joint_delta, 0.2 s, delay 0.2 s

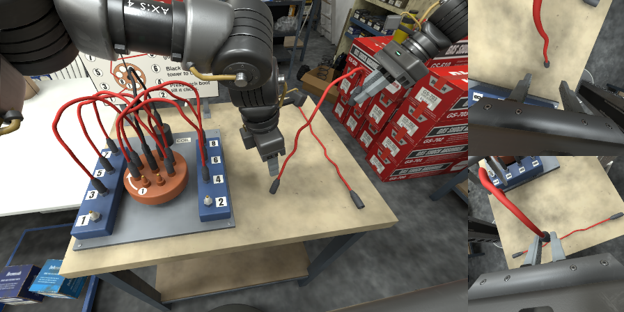R joints 132 59 -124 87 -68 47 47, 532 -407 226, 12 55 -83, 98 -21 0, 18. L joints 118 -12 -104 90 -55 22 113, 435 -155 140, 2 -24 -97, -100 -5 0, 56. Torso joints 669. Base. Head -10 48. Camera 128 -15 513, 66 -12 -74, -18 -98 0

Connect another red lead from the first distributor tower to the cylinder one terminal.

R497497499496501502499482 L436507486482531477484478 B500500500
